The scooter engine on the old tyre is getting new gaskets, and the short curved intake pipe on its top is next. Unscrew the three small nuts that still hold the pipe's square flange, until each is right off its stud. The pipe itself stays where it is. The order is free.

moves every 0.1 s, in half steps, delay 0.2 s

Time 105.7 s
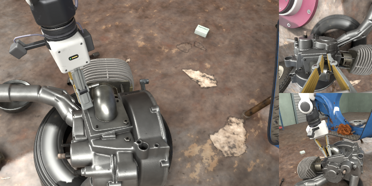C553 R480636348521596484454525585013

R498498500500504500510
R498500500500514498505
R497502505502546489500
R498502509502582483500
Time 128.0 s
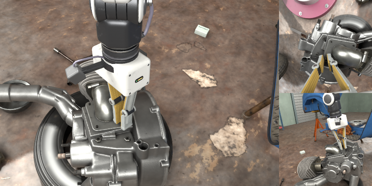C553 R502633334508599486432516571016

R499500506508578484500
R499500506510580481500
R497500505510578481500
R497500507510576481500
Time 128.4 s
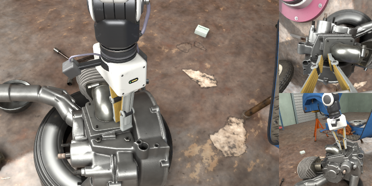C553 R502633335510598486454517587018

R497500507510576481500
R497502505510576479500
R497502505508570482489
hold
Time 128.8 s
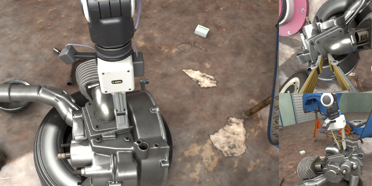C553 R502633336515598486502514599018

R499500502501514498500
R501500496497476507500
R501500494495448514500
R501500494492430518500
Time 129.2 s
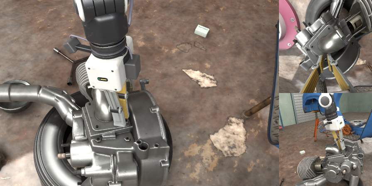C553 R501633336517597484526511596013

R501500494490424519500
R503500493490422519500
R503500493490422519500
R503500493488422517500
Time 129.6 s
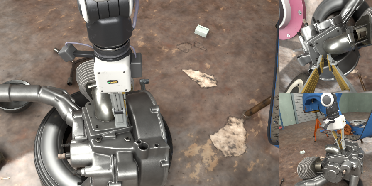C553 R501633335513598487489515598012

R505500495488420517500
R505500495487420515510
R503502497492442510506
R501502498495472503500
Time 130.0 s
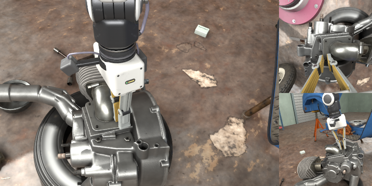C553 R502633334509599486447516583012

R500504502501516496500
R499504504504550489500
R499506506508572484500
R499504506510580481500
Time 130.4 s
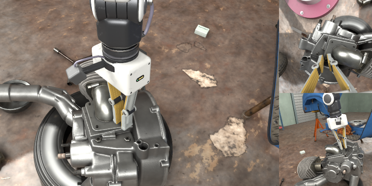C553 R502632334508599486436516575018

R499504504510580481500
R497502505510578481500
R497500507510576481500
R497500505508576482500
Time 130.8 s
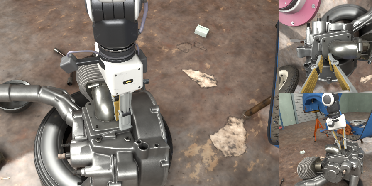C553 R502633335512598486474516595019

R497502505508576480500
R497502505507562484500
R497502505505538488500
hold
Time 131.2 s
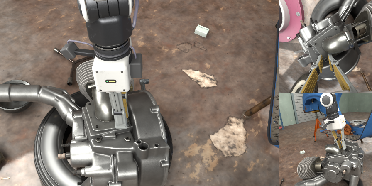C553 R501633336516597485518512598019

hold
hold
hold
R500500500499498502488
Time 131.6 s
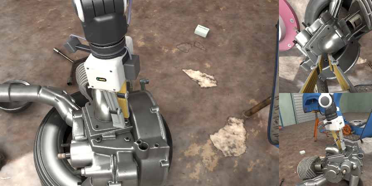C553 R501633336518597484529510595019

R502500500499492502500
R501500498496472509500
R501500496495450514500
R501498494494432518500
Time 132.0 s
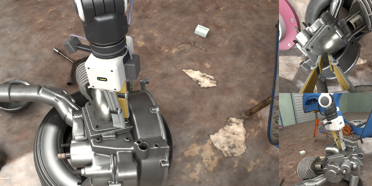C553 R501633336517597484525511596014

R501498494492426518500
R503498493490424519500
R503500493490424519500
R503500493490422517500
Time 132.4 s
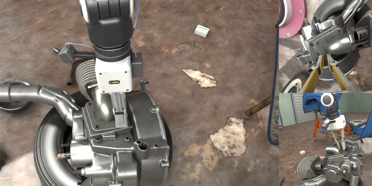C553 R501633335513598487485515598013

R503500495490420517500
R505500495487418515510
R503500497490436511505
R501502498493466506500
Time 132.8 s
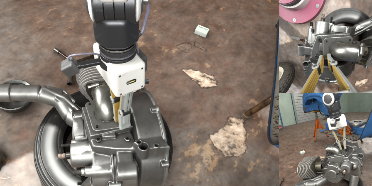C553 R502633334509599487444516581013

R500502502499508496500
R501502504504544491500
R499500506509570486500
R499500506510580483500
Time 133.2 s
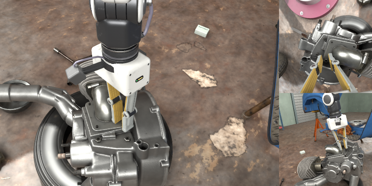C553 R502633334509599485438517576018

R497500507510580481500
R499500504510576481500
R497500505510576481500
R497502505510576481500
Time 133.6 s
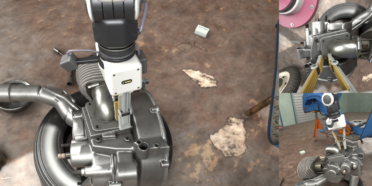C553 R502633335512598486473517595018

R496502507508578480500
R497502505506564482489
R499502502504538489500
R500500500500500500500
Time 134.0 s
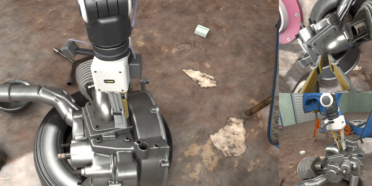C553 R501633336517597485521512597018

R501500496496466509500
R501498496493440516500
R501498494492428518500
R501498496492424520500
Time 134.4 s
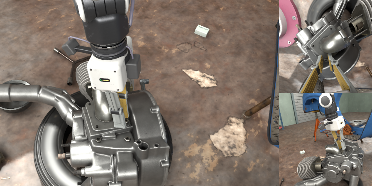C553 R501633336516598485512513598018

R501498494490424519500
R503500493490424519500
R503500495490422517500
R505500495490420517500
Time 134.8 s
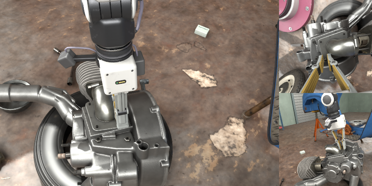C553 R501633335512598486469517594013

R505500495489426515505
hold
R502502500497486503500
R500502502503528493500
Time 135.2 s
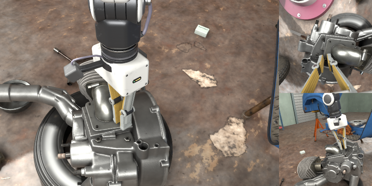C553 R502633334508599486433516573013

R499502504505558486500
R499502506508574484500
R497500507510578481500
R497500507510578481500
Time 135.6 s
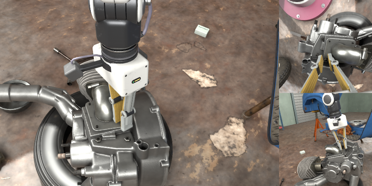C553 R502633335510598486452517586018

R497498507510578481500
R497500507510578481500
R497502505510578479500
R497502505508572480489
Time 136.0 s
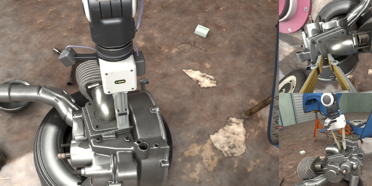C553 R502633336514598486494515599018

R497502505505550486500
R499500502503520495500
R500500498499482504500
R501500496495452514500
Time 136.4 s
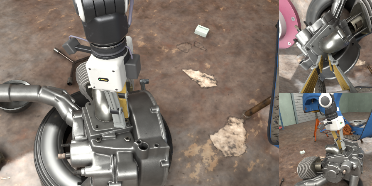C553 R501633336518597484527511596018

R501498494492434518500
R503498493490426521500
R503498493490424519500
R503498493490424519500
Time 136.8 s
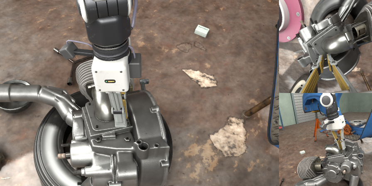C553 R501633336514598486496515599013

R503500493490424517500
R503500495490420517500
R505500495489418515510
R503500497491436512505
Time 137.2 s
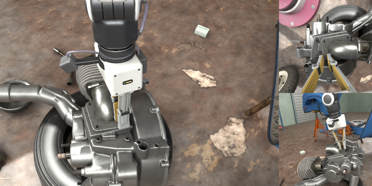C553 R502633335510599487454516587013

R501500498493466506500
R500502502499508496500
R499502504504544489500
R499502506507570484500
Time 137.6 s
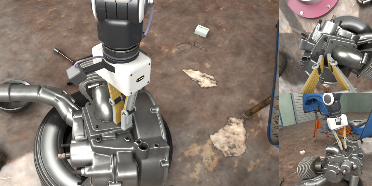C553 R502633334508599486433516572013

R499502506508580484500
R499502504510580481500
R499500504510578481500
R497500507510576481500
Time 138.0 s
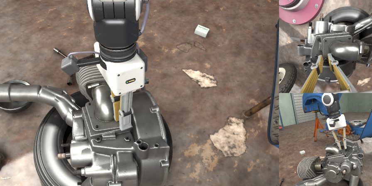C553 R502633335511598486468517593018

R497500507510576479500
R495502505510576479500
R497502505506564482500
R499502504505542488500
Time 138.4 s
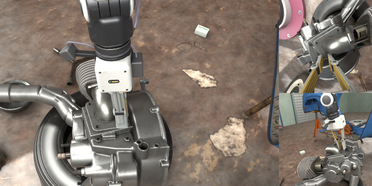C553 R502633336516598485511513599018

R500500502
R500500500
hold
hold
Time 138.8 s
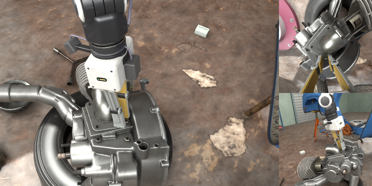C553 R501633336518597484529510595018

R500500500499498502489
R500500498499490502500
R501500498496470509500
R501500496495448514500
R501498494492434518500
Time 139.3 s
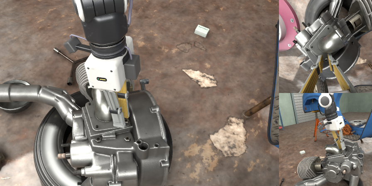C553 R501633336518597484527511596018

R503498493492426518500
R503498493490424519500
R503498493490424519500
R503500493488422517500
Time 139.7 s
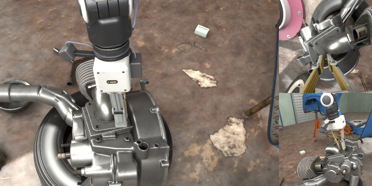C553 R501633335514598487490515598013

R505500495487420515500
R505500495487418515510
R503500497491438512505
R503502497495466505500
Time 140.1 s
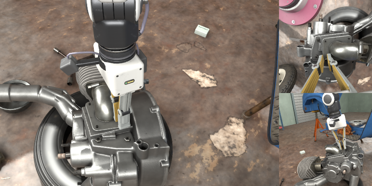C553 R502633335510599487453516587013

R500502502500508498500
R499502504504544491500
R499500506509570486500
R499500506510580481500
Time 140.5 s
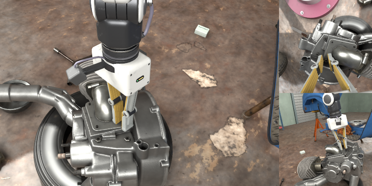C553 R502633334508599485432516572018

R499500504510580481500
R497500507510578481500
R497500505510576481500
R495500505510576479500
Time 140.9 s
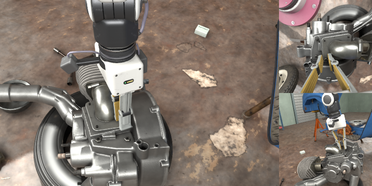C553 R502633335512598486473517595018

R497500505508576480500
R497502505507564484489
R499502504504538491500
R500502500500502500500
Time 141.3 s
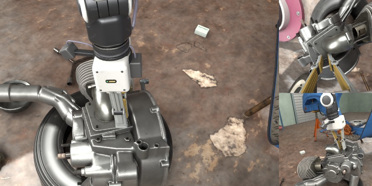C553 R501633336517597485516512598018

R501500498496466509500
R501498494493440516500
R501498494492428518500
R501498494492424518500
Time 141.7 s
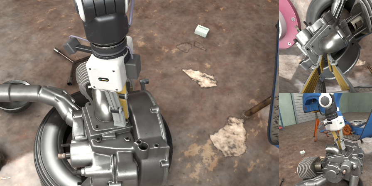C553 R501633336516597485517512598013

R503498493490424519500
R503500493490424519500
R503500493488422517500
R503500495487418515500
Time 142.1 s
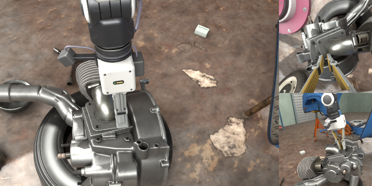C553 R501633335512598487480515597013

R503500495489424513510
R503500497492450508505
R502502500497486503500
R500502502503528493500
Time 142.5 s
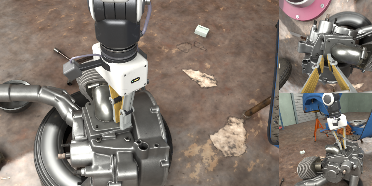C553 R502633334509599486435516575013

R499502504507558488500
R499500506508576484500
R499500506510580481500
R499500506508578482500
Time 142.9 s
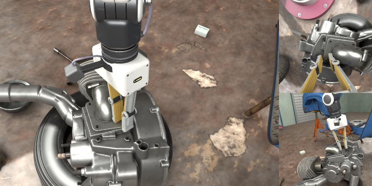C553 R502633334510599486447517583018

R497500505510576481500
R497500507510576481500
R495500505510578479500
R497502505508574480489
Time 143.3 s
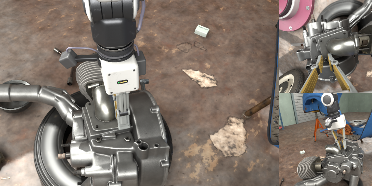C553 R502633335513598486483516597018

R497502503505550486500
R499502502503520495500
R500500500499482504500
R501498496495452514500
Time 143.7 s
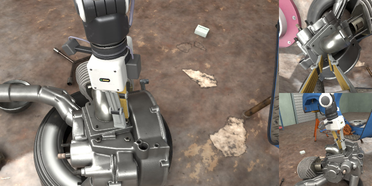C553 R501633336518597484526511596013

R501498494492434518500
R501498494490426521500
R501498494490424519500
R503500493490424517500
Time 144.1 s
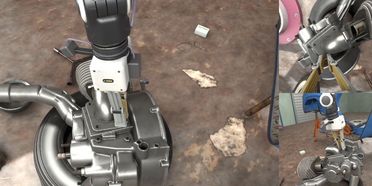C553 R501633336515598486501514599013

R503500493490422517500
R503500493490420517500
R505500495488418517510
R503500495490436511505
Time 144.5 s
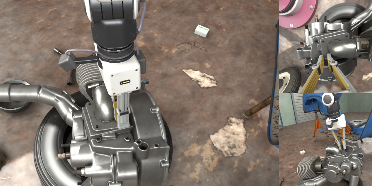C553 R502633335510599487459516590013

R501500498493466506500
R500502502499508496500
R501502506504544491500
R499502506509570486500
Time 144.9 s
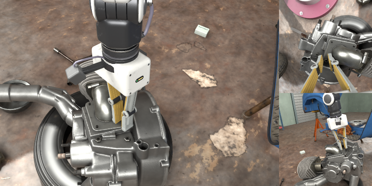C553 R502633334508599485432516571022

R499500506510578483500
R497500505510580481500
R499500506510578481500
R497500505510578481500
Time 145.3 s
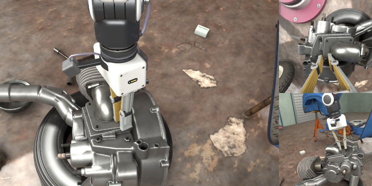C553 R502633335511598486462517591018

R497500505508576480500
R495500505508576480500
R497502505506564482500
R499502504505542488500
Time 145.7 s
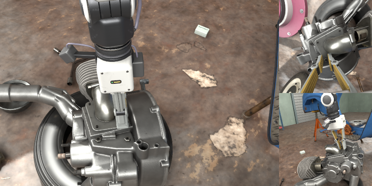C553 R502633336515598485505514599018

hold
hold
hold
hold
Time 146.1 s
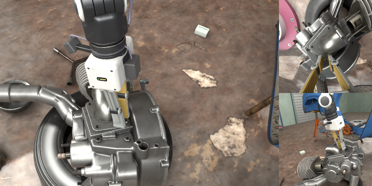C553 R501633336518597484529510595018

R500500500500496500489
R500500500499490502500
R500500498498470509500
R499498496495450514500
R501498494492434518500
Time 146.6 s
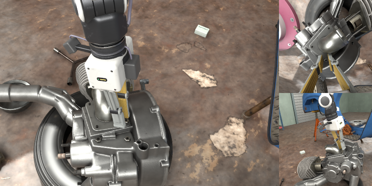C553 R501633336518597485524511596013

R501498494490426519500
R503498493490424519500
R503500493490424519500
R503500493490424517500
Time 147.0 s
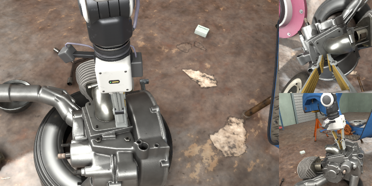C553 R501633335513598487485515598013

R503500495488420517500
R505500495487418515510
R503500495491436512505
R501500498495466505500
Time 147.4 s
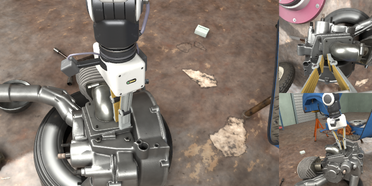C553 R502633334509599486443516581013

R500502500499508496500
R499502504504544489500
R499502506507570484500
R499500506510578483500
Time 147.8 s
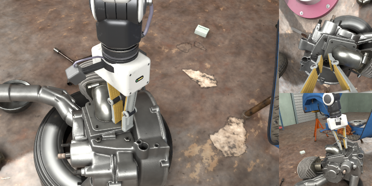C553 R502633334509599485438517577018

R499500506510580481500
R499500506510578481500
R497500507510576481500
R497500505510576481500
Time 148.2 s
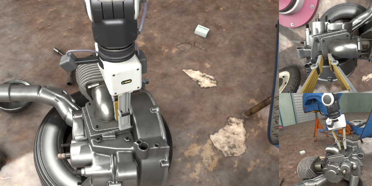C553 R502633335513598486478516596018

R495500505510576479500
R497502505507564484489
R497502503504538489500
R500500500500502500500
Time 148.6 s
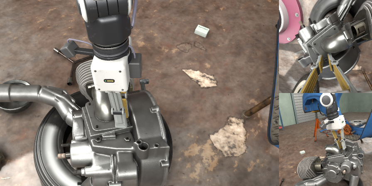C553 R501633336517597485516512598018

R501500498496466509500
R501498494493440516500
R503498493492428518500
R503498493490424519500
